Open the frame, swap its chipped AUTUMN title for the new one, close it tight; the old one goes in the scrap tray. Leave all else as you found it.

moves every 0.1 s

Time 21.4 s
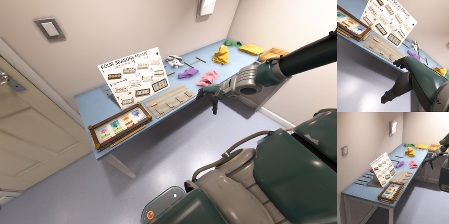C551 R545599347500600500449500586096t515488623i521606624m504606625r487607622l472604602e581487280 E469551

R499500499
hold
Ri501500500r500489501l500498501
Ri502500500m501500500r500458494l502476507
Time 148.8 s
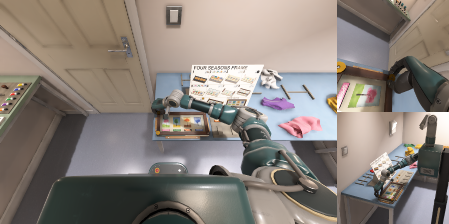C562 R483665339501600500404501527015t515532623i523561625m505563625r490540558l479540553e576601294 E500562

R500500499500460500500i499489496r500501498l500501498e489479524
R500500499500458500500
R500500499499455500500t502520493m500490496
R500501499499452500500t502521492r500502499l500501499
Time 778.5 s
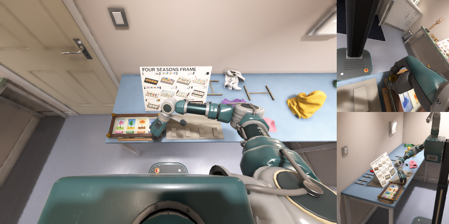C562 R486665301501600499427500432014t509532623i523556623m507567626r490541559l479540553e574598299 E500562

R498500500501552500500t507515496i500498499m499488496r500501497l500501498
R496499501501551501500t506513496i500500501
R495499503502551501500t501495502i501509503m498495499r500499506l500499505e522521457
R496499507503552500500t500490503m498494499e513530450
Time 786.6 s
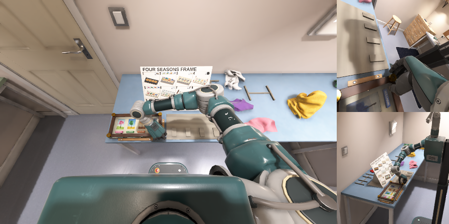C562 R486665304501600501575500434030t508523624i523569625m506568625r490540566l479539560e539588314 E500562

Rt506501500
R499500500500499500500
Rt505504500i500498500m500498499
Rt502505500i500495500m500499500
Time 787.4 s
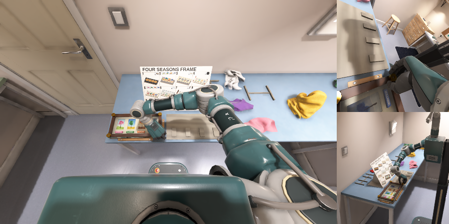C562 R486665304501600501572500431022t515529624i523563625m506570626r490540566l479539560e539589313 E500562

R500500499501528500500t501512496i499495498m500492497r500500497l500500498
R501500499500540501500t504520493i499491497m499488496l501500497
R502500499500548501500t506523492i498490497m499487495r500500497e538509490
R502499499500552501500t508523492i498489496m499486495r500500497l501501497
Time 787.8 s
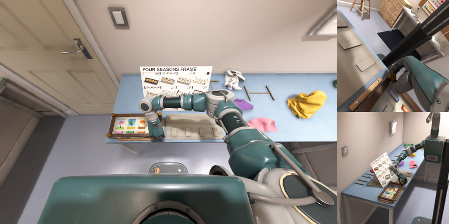C562 R486665304501600501525501403015t508535622i524562625m506567625r490540563l479539557e550593310 E500562

R501499499501553501500i498489497r500500497
R501499499501553501500t506518494i498488496r500500497l500500498e547508480
R500499499501553502500r500501497l500500498
R500499499501553502500t505518494l500500498
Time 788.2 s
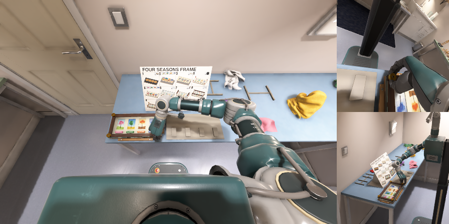C562 R487665303502600501449502414015t509535622i524561625m507569625r490540560l479540554e570597302 E500562

R498499500501553502500m499485495r500501497l500501498e541504473
R496499502502552502500i499493498m498483494l500501498
R495499504502551502500t509519493i499492497m497484494r500501498e529514464
R494499506502552502500e521525454
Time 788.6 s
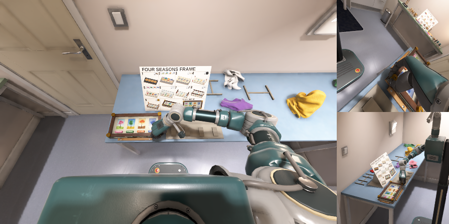C561 R486665301501600499404501473006t514539622i522552622m510569626r490542557l478541552e584601290 E500562

R494498510503552501500t503512495i500498500m495485495r500501499l500501499e512530450
R496498514504553501500t499487505i501510504m496494500r500498507l501498506
R499498517505555500500t499486505i501509503r500498507
R503498520505540499500m496499501
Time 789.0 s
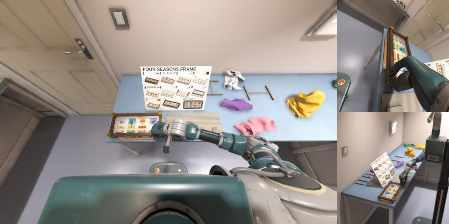C561 R485665302500600500412500547011t519536623i523560625m508565626r490540562l479539556e585615268 E500562

R503501508502517500500t496494501m497496499r500500502
Rt494498500m498496499r500500502l500500502
Rt494501500m499498499r500500502
Rt495502499r500500502
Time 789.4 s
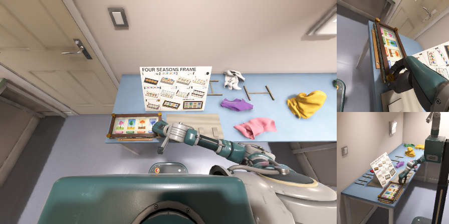C562 R485665303500600501420499560019t515528625i524563626m505561626r490540565l479539559e583618262 E500562

Rt498503499i500499500l500500501
R498500497500499500500t499497499i500505500m500506499
R497500494499497500500t500495499i500507499m500508499
R497500494499491500500t501495500i500508500m501508500
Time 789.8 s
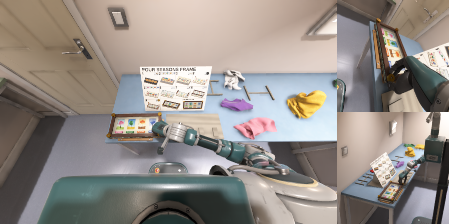C562 R485665302500600500419500558024t512526624i524567625m505566624r490540566l479539560e583618262 E500562

R498500496500481499500t502498500i500504500m501504501
R500500498500469499500i500500501m501501501
R501500499500457499500t502501500
R501501500500451499500i500498500
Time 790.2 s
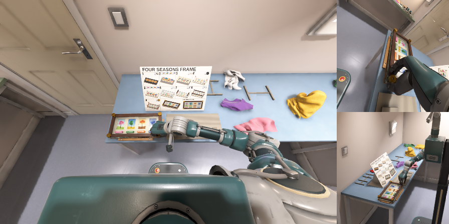C562 R485665301501600501402500518030t514524624i524570626m506569625r490540566l479539560e587609276 E500562

R501501501499450499500e490471547
R501501501499449499500
R500500500499448500500
R499500500499448500500
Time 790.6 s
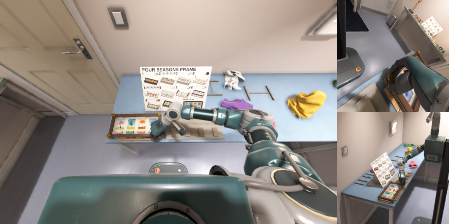C562 R486665302500600501416501445028t515525624i524569625m506568625r490540566l479539560e579599294 E500562

R499501500499449499500
R499501500500449499500m501501501
R499500500500448499500
R498500500500448499500
